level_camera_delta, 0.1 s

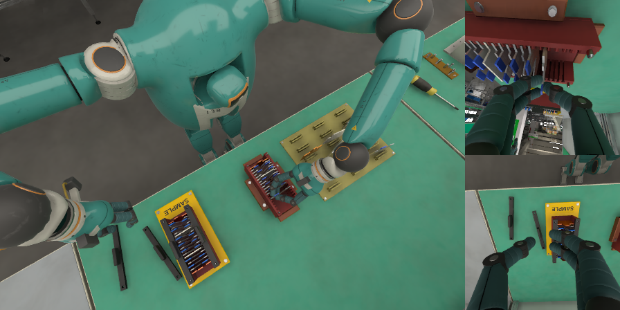R -266 478 22, 0 100 0, 85 0 53, 21, tips 0 -20 145, 12 18 147, -12 18 147. L 121 633 115, -58 78 -22, 47 11 -87, 0, tips 0 8 145, 12 -7 146, -12 -8 146. Base. Camera 713, -3 93 36, 100 3 0

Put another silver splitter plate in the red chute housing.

R500500500500500500501t500500500i500501500m500501500 L500497500500500500501t500503500i500497500m500497500 B500500500
